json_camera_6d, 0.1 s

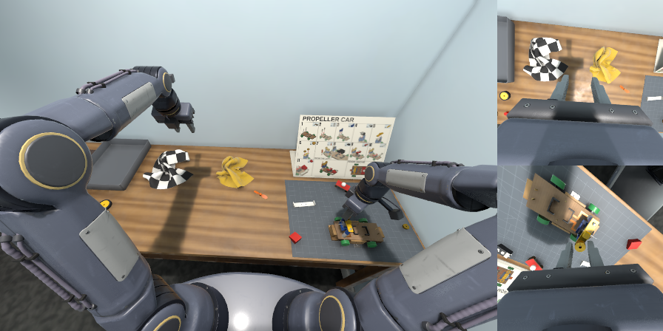R 361 174 657, 0 67 74, -83 42 -38, 28. L -225 -130 648, 2 31 95, 100 3 -3, 43. Base. Camera 728, 0 -67 -75
{"right": {"position": [0.361, 0.174, 0.657], "rotation": [0.561, 0.619, -0.550, -0.828, 0.415, -0.377], "gripper": 0.028}, "left": {"position": [-0.225, -0.130, 0.648], "rotation": [0.042, -0.952, 0.304, 0.999, 0.034, -0.032], "gripper": 0.043}, "base": [0.000, 0.000, 0.000]}

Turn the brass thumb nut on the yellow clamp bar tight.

{"right": {"position": [0.360, 0.173, 0.658], "rotation": [0.896, 0.332, -0.295, -0.445, 0.664, -0.601], "gripper": 0.035}, "left": {"position": [-0.225, -0.130, 0.648], "rotation": [0.041, -0.952, 0.304, 0.999, 0.033, -0.032], "gripper": 0.043}, "base": [0.000, 0.000, 0.000]}
